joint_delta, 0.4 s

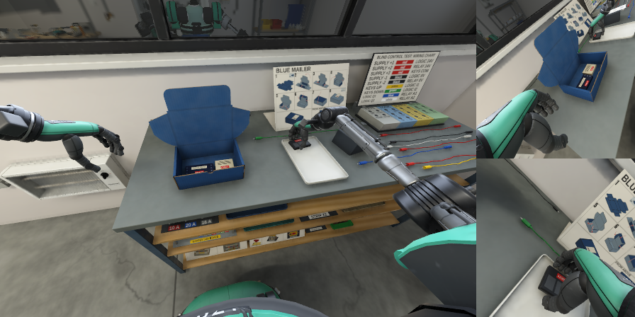R joints 45 48 -31 70 58 -58 -5, 615 -400 32, -1 -1 -100, 99 14 -1, 60, tips 15 9 124, 21 84 126, 4 84 125, -13 85 122, -27 87 109. L joints 39 66 -22 111 86 -73 -2, 475 263 188, -7 -11 -99, -82 57 0, 50, tips 15 -15 125, 21 -80 125, 4 -80 125, -12 -80 122, -27 -82 109. Torso joints 291. Base. Head -12 41. Camera 116 -17 498, 68 -15 -72, -20 -98 2

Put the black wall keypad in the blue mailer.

R476514506523503509508501t500500500i500500500m500499500r500500500 L501499499500499499500500t500500500m500500500r500500500l500499500 B500500500
